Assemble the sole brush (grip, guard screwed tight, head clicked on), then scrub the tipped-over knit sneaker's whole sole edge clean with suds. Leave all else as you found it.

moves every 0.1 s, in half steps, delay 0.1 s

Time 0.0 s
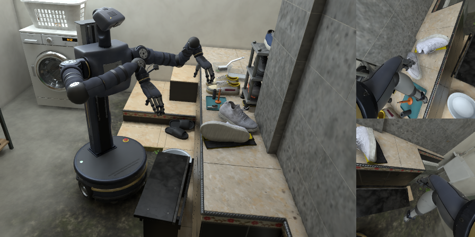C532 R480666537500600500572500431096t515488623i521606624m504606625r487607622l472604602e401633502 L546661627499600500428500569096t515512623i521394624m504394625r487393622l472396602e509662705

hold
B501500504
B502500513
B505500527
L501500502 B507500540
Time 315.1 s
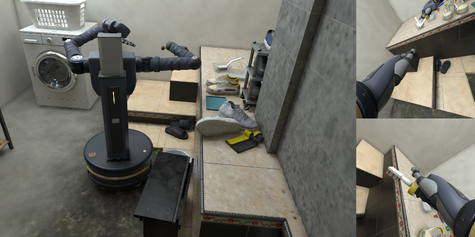C532 R525682785547585524541455579000t565596578i521541588m505538583r489538576l472542568e537658686 L394677794518598493410514459028t555396575i526359601m504346602r482355598l460377585e306657739

R616502463508522478500
R615502466508522478500
R615502471505520481500i500500496m500501497r500501498
R614504474500518484500i500499496m500500496r500500497
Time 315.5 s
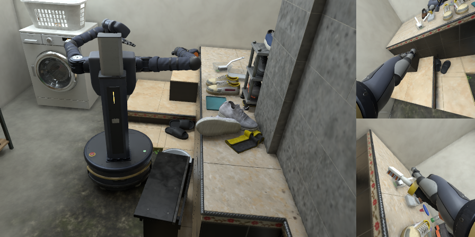C532 R551682777563575521545443569000t565596578i521541588m505538583r489538576l472542568e535653672 L394677794518598493410514459028t555396575i526359601m504346602r482355598l460377585e306657739

R612504478492518493500i500499496m500501497r500501498
R609504483487518500500l500500499e502502509
R607504487484516502500i500499495m500500496r500500497e504506515 Li500501500
R608506489481516502500r500500497 Li500497496
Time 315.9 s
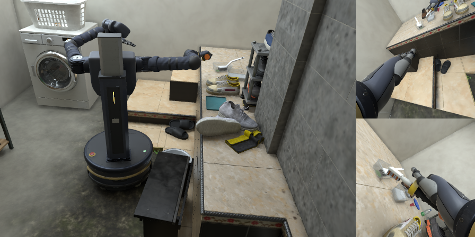C532 R576683772570571509550443565000t565596578i521542589m505538583r489538577l471542568e534652671 L394677794518598493410514459028t555396575i526359601m504346602r482355598l460377585e306657739

R609508491481516502500i500498492m500500491r500499494l500499498
R608508495484516502500
R609508496484516502500
R608508499484516502500
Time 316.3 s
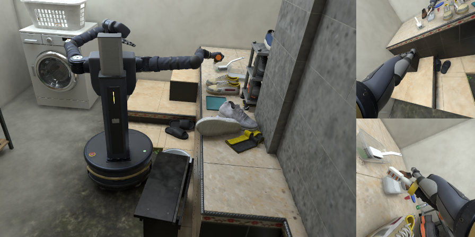C532 R601685769569572490559453565000t565596578i521541588m505538583r489538576l471541568e536653678 L394677794518598493410514459028t555396575i526359601m504346602r482355598l460377585e306657739

R606510499484516502500
R596510499484514502500 Li500501500
R570508499488510501500 Li501497496
R543504500493506501500
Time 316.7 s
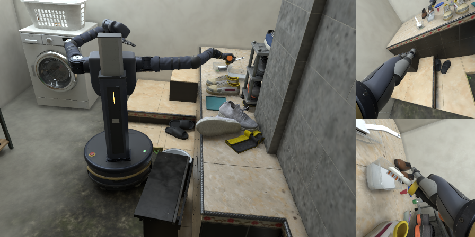C532 R624687767565571473568462563000t565596578i521541588m505538582r489538576l471541567e536659694 L394677794518598493410514459028t555396575i526360601m504346602r482355598l460377585e306657739

R518500501
hold
hold
Ri500499494m500500493r500499496 Li500501500
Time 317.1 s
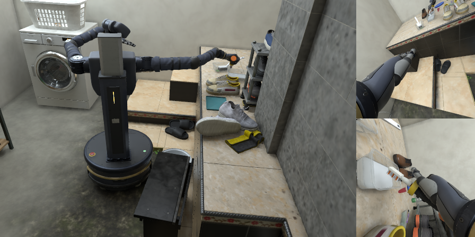C532 R630688767564570469570464562000t565596578i521541588m505538582r489538576l471541567e536662700 L394677794518598493410514459028t555396575i527359600m504346602r482355598l460377585e306657739

Li500497496
R498498501
R497496500r500500496
R497496500
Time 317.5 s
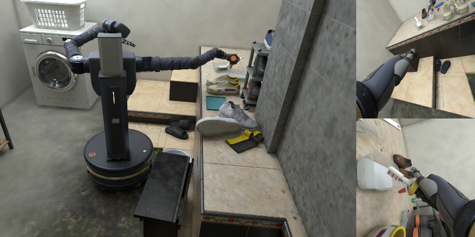C532 R630688767564570469569464562000t565596578i521541588m505538582r489538576l471541567e536662700 L394677794518598493410514459028t555396575i526360601m504346602r482355598l460377585e306657739

Li500501500
Li500497497
hold
R501502502e499516506
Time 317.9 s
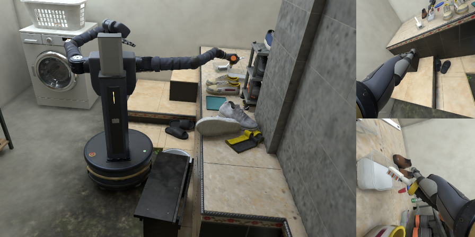C532 R629687767564570469569464562000t565596578i521541588m505538582r489538576l471541567e536662700 L394677794518598493410514459028t555396575i526361602m504346602r482355598l460377585e306657739

R503508508 Li500500499
R508516514 Li500500499
R514526522 Li500500499
R518538526 Li501497496
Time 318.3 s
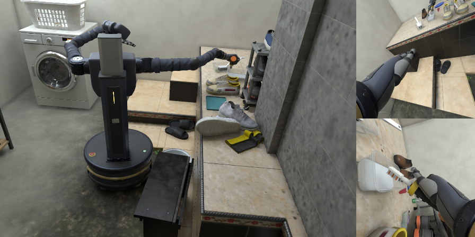C532 R630689769564570469570464562000t565596578i521541588m505538582r489538576l471541567e535665703 L394677794518598493410514459028t555396575i526360601m504346602r482355598l460377585e306658739

R517544528i500500496m500501497r500501498l500500499
R513544523i500499496m500500496r500500497
R508544514r500500497
R505540509i500499496m501500497r500500497l500500499 Li500497496
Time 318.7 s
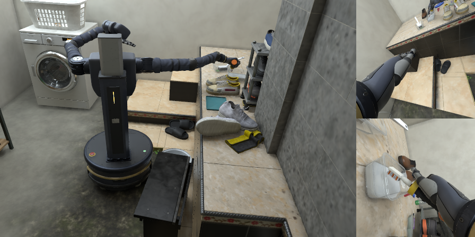C532 R634699774564570469570464562000t565596578i521542588m505538583r489538577l471542568e532671714 L394677794518598493410514459028t555396575i527360601m504346602r482355598l460377585e306658739

R502534506i501499493m501500492r500499496
R500524503
R500514500
R500506500
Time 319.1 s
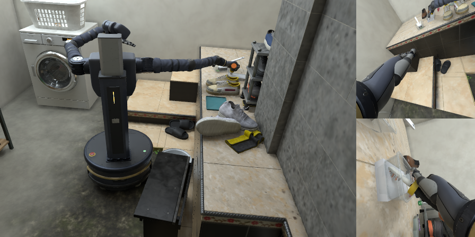C532 R635707776564570469570464562000t565596578i521542588m505538583r489538576l471542568e530674719 L394677794518598493410514459028t555396575i526360601m504346602r482355598l460377585e306658739

R504504499
R502502499
R493498501
R493496501
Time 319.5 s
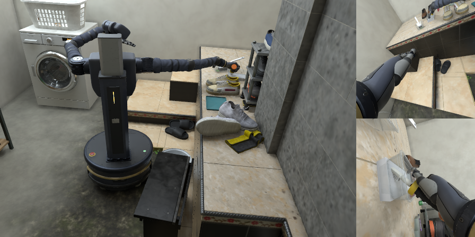C532 R635708776564570469570464562000t565596578i521542588m505538583r489538576l471542568e529675720 L394677794518598493410514459028t555396575i526360601m504346602r482355598l460377585e306658739

R503498498
hold
R494500502
hold
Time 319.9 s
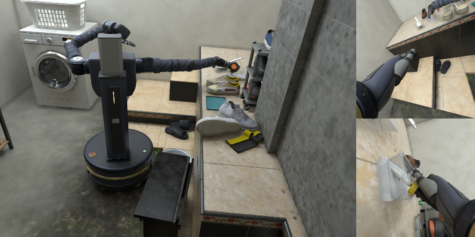C532 R635708776564570469570464562000t565596578i521542588m505538583r489538576l471542568e529675720 L394677794518598493410514459028t555396575i526359601m504346602r482355598l460377585e306658739

R503496498
R507498499
R496500501
R490498500
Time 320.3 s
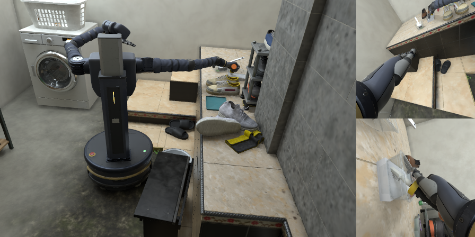C532 R635708776564570469570464562000t565596578i521542588m505538583r489538576l471542568e529675720 L394677794518598493410514459028t555396575i526359601m504346602r482355598l460377585e306658739

R498498497i500500496m500501497r500501498 Li500501500
R503496500 Li500497496
R503492500i500498493m500500493r500499496
R499480498i500498493
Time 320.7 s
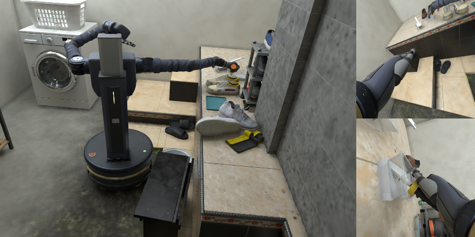C532 R635708776564570469570464562000t565596578i521542589m505538583r489539577l471542568e530674719 L394677794518598493410514459027t555396575i526361603m504346602r482355598l460377585e306658739

R498464494
R495452491
R490446485
R486444478 Li500501500
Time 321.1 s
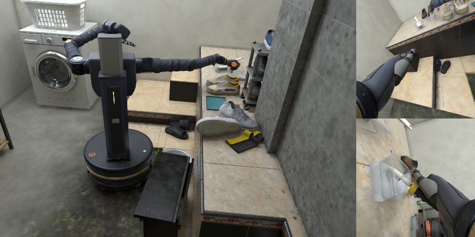C532 R634701775564570469570464562000t565596578i521542588m505538583r489538576l471542568e531672716 L394677794518598493410514459028t555396575i526359601m504346602r482355598l460377585e306658739

R481446469 Li501497496
R478454469i500499496m500500496r500500497
R483468478i500499495
R490482487
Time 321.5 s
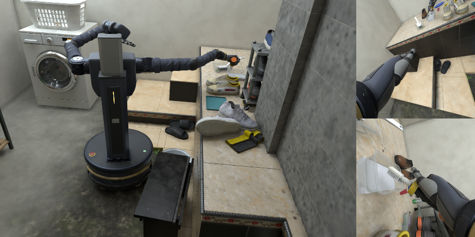C532 R631690769564570469569464562000t565596578i521542588m505538583r489538576l471542568e535665704 L394677794518598493410514459028t555396575i526360601m504346602r482355598l460377585e306658739

hold
Ri500499493m500500492r500499495l500499498 Li500501500
Rr500499496 Li500497496
hold
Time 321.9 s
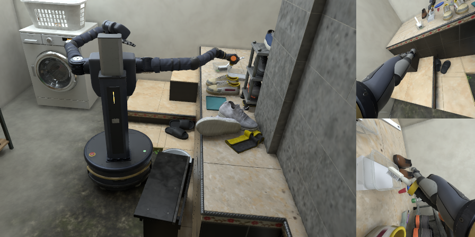C532 R630688767564570469569464562000t565596578i521542588m505538583r489538576l471542568e536664701 L394677794518598493410514459028t555396575i527360601m504346602r482355598l460377585e306658739

hold
hold
Li500501500
Li500497496
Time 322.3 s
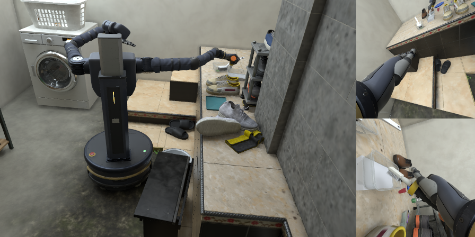C532 R630688767564570469570464562000t565596578i521542588m505538583r489538576l471541567e536664701 L394677794518598493410514459028t555396575i526359600m504346602r482355598l460377585e306658739

R500496500
hold
R499498498
Li500501500
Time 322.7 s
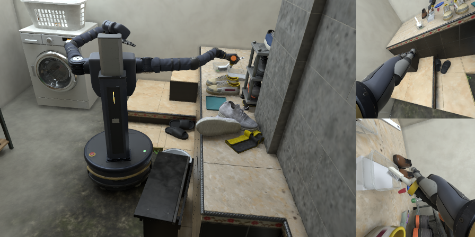C532 R630688768564570469570464562000t565596578i521542588m505538583r489538576l471541567e536664701 L394677794518598493410514459028t555396575i526359600m504346602r482355598l460377585e306658739

Li501498497
Li501497496
R486496501503498500500
R466494502506494498500
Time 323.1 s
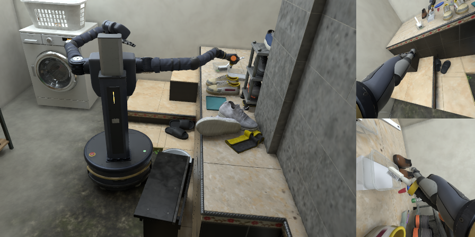C532 R630688767564570469570464562000t565596578i521542588m505538583r489538576l471541567e536664701 L394677794518598493410514459028t555396575i526360602m504346602r482355598l460377585e306658739

R433490502510490497500
R403488502514486499500i500500496m500501497r500501498l500500499e502468422 Li500497496
R387490502516484500500i500499496m500500496e498472423
R381490504518484501500i500499495r500500497
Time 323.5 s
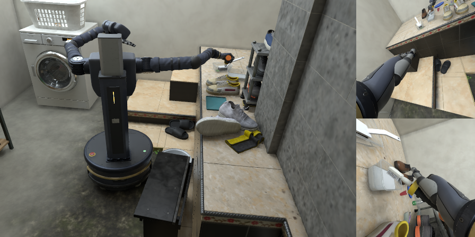C532 R616686768567571479564458564000t565596578i521542588m505538583r489538576l471541568e536657688 L394677794518598493410514459028t555396575i527360601m504346602r482355598l460377585e306658739

R380490505518484501500r500500497
R379488508519482498500i501498492m500500492r500499495l500499498
R381490510519482498500m500500491
R380490512518482501500r500499495
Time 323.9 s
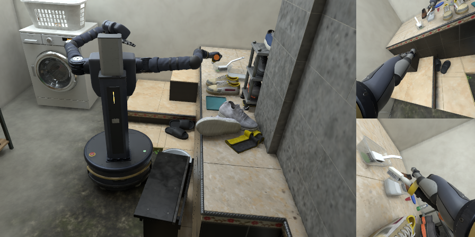C532 R590684770570571498555448566000t565596578i521542588m505538583r489538576l471541568e535652674 L394677794518598493410514459028t555396575i526360601m504346602r482355598l460377585e306658739

R381492514518482501500
R381494517517484499500
R383494523508482507500
R385494529498480517500
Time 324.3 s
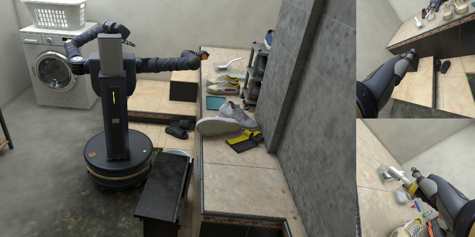C532 R564683773570570517546439564000t565596578i521541588m505538582r489538576l471541567e534652670 L394677794518598493410514459028t555396575i526359601m504346602r482355598l460377585e306658739

R387494530492480522500
R386496533489482521500
R387498535489482521500i500499493m500501493
R389498536490480523500i500499494r500500496
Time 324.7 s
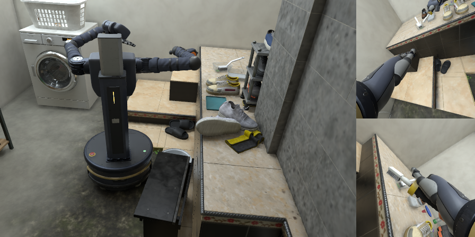C532 R539682780557579523543447573000t565596578i521541588m505538582r489538576l471541567e535655677 L394677794518598493410514459028t555396575i526359601m504346602r482355598l460377585e306658739

R391498539492480522500i500500496m500501497r500501498l500500499
R391500539490480520500i500499494m500500493r500500496
R390502541490480520500 Li500501500
R391500542492480522500 Li500497496
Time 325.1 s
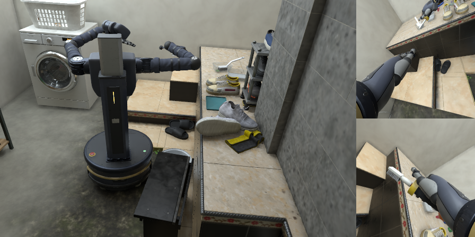C532 R514682788540588524539460583000t565596578i521542588m505538583r489538576l471541568e536661693 L394677794518598493410514459028t555396575i526359601m504346602r482355598l460377585e306658739

R392500541492480522500
R391500539490482520500
R394500540490482520500e467522594
R402502536492482519500
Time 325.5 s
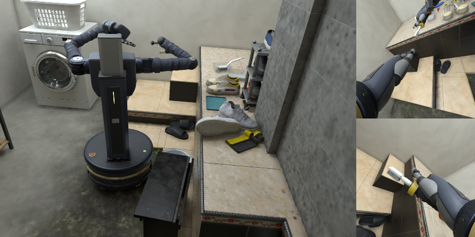C532 R489683797522595522532471590000t565596578i521542588m505538583r489538576l471541567e532669715 L394677794518598493410514459028t555396575i526359601m504346602r482355598l460377585e306658739

R424500526494486515500i500500496m501501497r500501498l500500499
R451500518497492510500 Li500501500
R476500508499496506500i500499494m500500493r500499496 Li501497496
Rl500499498
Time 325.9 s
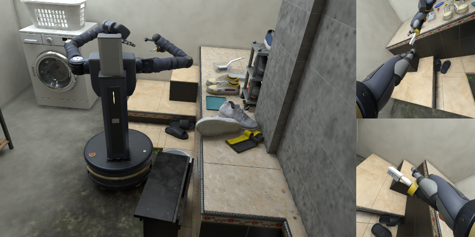C532 R472684803509598519525479595000t565596578i521542589m505538583r489539577l471541568e525671729 L394677794518598493410514459028t555396575i526360601m504346602r482355598l460377585e306658739

hold
R502498499
hold
Li500501500
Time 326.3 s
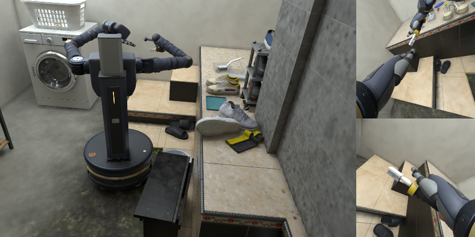C532 R471684803508598519525479595000t565596578i521542588m505538583r489538576l471541567e525671729 L394677794518598493410514459028t555396575i527359600m504346602r482355598l460377585e306658739

Li500497496
B499500498
B497500496
B495500493
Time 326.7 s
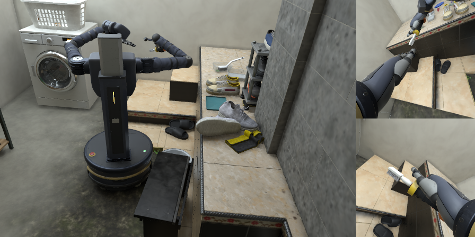C532 R471684803508598519525479595000t565596578i521542588m505538583r489538576l471541567e525671729 L394677794518598493410514459028t555396575i526360601m504346602r482355598l460377585e306658739

Li500501500 B494500491
Li500497496 B493500489
B492500488
B491500486
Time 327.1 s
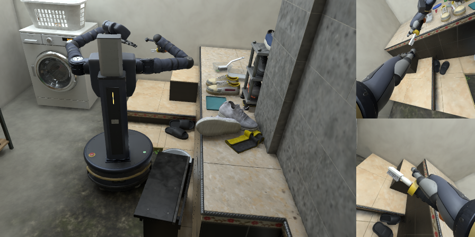C532 R475684798509598519527479594000t565596578i521542588m505538583r489538576l471541567e527671724 L398677792518598492409514462028t555396575i526361602m504346602r482355598l460377585e309658739

B490500485
Li500501500 B490500485
Li501498497 B490500485
Li501497496 B490500485
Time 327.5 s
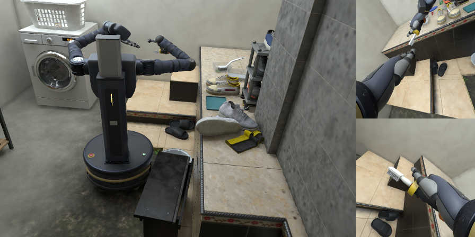C532 R482684791510598519531479593000t565596578i521542588m505538583r489538576l471541567e530671714 L405677787518598492407514466028t555396575i526360601m504346602r482355598l460377585e313658739

B490500486
B491500487
B492500488
Li500497496 B493500490
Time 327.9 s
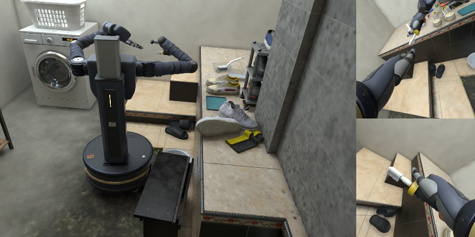C532 R488684783510598518535479591000t565596578i521542588m505538583r489538576l471541567e533671704 L411677783517598491406514470028t555396575i527360601m504346602r482355598l460377585e317658739

B494500492
B496500494
B497500496
hold
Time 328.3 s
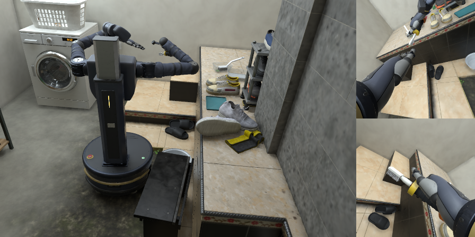C532 R492684778511598518537479590000t565596578i521542588m505538583r489538576l471541567e535671698 L414677780517598491405514472028t555396575i526360601m504346602r482355598l460377585e320658738

B499500499
B498500497
B497500495
B495500492
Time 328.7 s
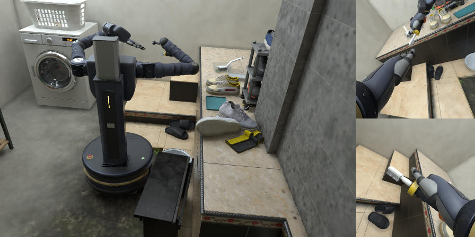C532 R493684777511598518538479590000t565596578i521542588m505538583r489538576l471541567e535671697 L415677780517598490405514473028t555396575i526360601m504346602r482355598l460377585e320658738

B493500490
B492500488
B491500487
B491500486
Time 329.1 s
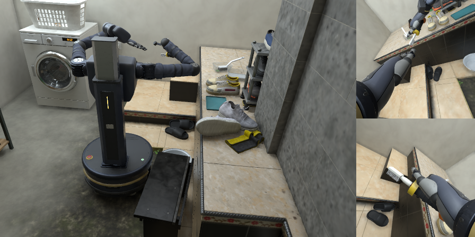C532 R497684772512598517541479589000t565596578i521542588m505538583r489538576l471541567e537671690 L419677776517598490404514475028t555396575i526359601m504346602r482355598l460377585e323658738

B490500485
B490500485
B490500485
Li500501500 B490500485
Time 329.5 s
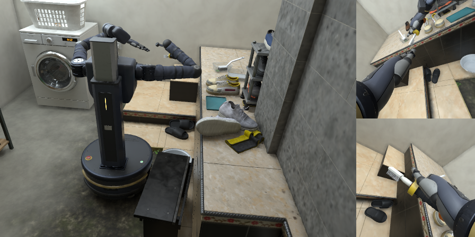C532 R502684763512598517544479587000t565596578i521542588m505538583r489538576l471541567e539671680 L425677771516598489403514480028t555396575i526359601m504346602r482355598l460377585e327658737

Li500497496 B490500486
B491500488
B493500489
B494500491
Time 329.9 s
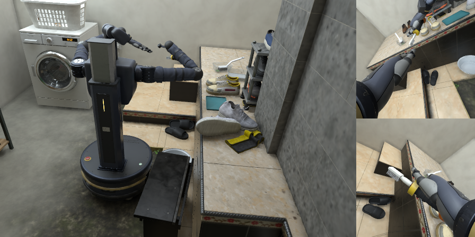C532 R507684755513598516548479585000t565596578i521542588m505538583r489538576l471541567e540671670 L430677766516598489402514484028t555396575i526360601m504346602r482355598l460377585e331658736

B495500493
B497500495
Li500501500 B498500497
Li501497496
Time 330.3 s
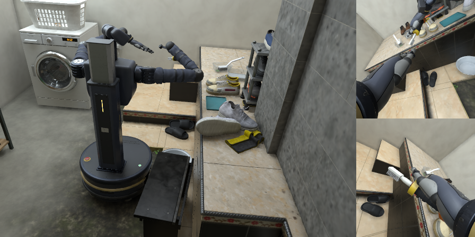C532 R510684750513598516550479584000t565596578i521542588m505538583r489538576l471541567e541671665 L433677763515598488402514486028t555396575i526359601m504346602r482355598l460377585e334658735

B499500499
B497500496
B495500493
B494500491
